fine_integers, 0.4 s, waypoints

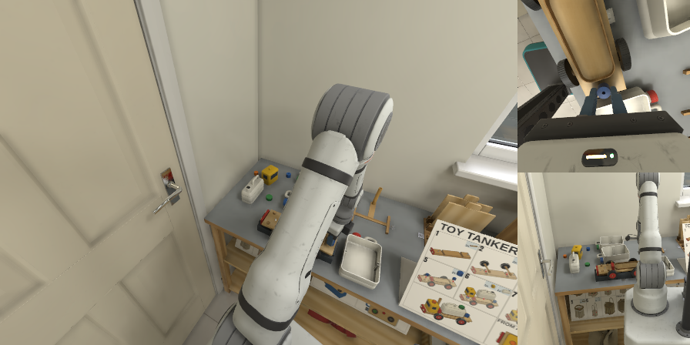R 70 -447 846, 0 0 -100, -6 -100 0, 24. Base. Head -51 39. Camera -23 84 1533, 49 -60 -63, -78 -63 0
7007,-44693,84647,-31381,956,21,2421,0,0,0,-8881,6801

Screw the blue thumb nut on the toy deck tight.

7021,-44726,84634,-31313,-2414,15,1584,5,0,-1,-8881,6801
